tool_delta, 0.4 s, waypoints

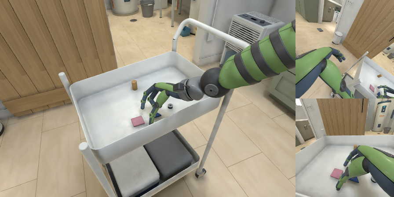R -21 447 393, -56 81 -19, -43 -8 90, 36, tips 15 4 146, 15 76 144, 6 34 81. L -223 250 79, 36 61 71, 93 -18 -32, 118, tips 15 27 141, 23 -110 144, 6 -110 144. Camera 1171, -3 69 72, 100 5 0

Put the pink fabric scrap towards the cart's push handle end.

R515506527498504504499t499500500i500500501m500499500 L500500500500500500500
